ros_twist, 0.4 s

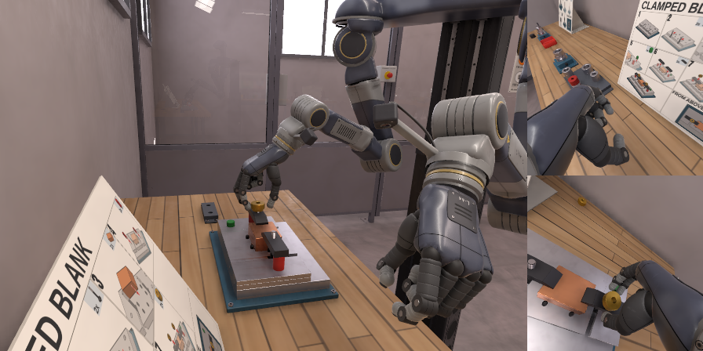R 393 -205 935, -1 0 -100, 86 -51 -1, 37, tips 16 21 124, 24 73 125, 6 73 125, -10 42 59, -21 40 54. L 560 224 986, 30 -30 -90, -70 -71 0, 22, tips 17 -21 106, 17 -72 108, 6 -44 74, -10 -41 66, -21 -39 59. Base. Camera 871 383 1212, -62 -74 -27, -77 63 3

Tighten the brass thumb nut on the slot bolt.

right_twist: {linear: {x: 0.001, y: -0.002, z: 0.000}, angular: {x: 0.00, y: -0.01, z: 1.89}}
right_gripper: {position: 0.038}
right_thumb: {thumb_x: -0.003, thumb_y: -0.002, thumb_z: 0.000}
right_index: {index_x: 0.000, index_y: 0.000, index_z: 0.000}
right_middle: {middle_x: 0.000, middle_y: 0.000, middle_z: 0.000}
right_ring: {ring_x: 0.000, ring_y: -0.002, ring_z: 0.008}
right_little: {little_x: 0.002, little_y: -0.003, little_z: 0.007}
left_twist: {linear: {x: 0.000, y: -0.001, z: 0.000}, angular: {x: 0.00, y: 0.00, z: 0.00}}
left_gripper: {position: 0.022}
left_thumb: {thumb_x: 0.000, thumb_y: 0.000, thumb_z: 0.000}
left_index: {index_x: 0.000, index_y: 0.000, index_z: 0.000}
left_middle: {middle_x: 0.000, middle_y: 0.000, middle_z: 0.000}
left_ring: {ring_x: 0.000, ring_y: 0.000, ring_z: 0.000}
left_little: {little_x: 0.000, little_y: 0.000, little_z: 0.000}
cmd_vel: {linear: {x: 0.000, y: 0.000}, angular: {z: 0.000}}
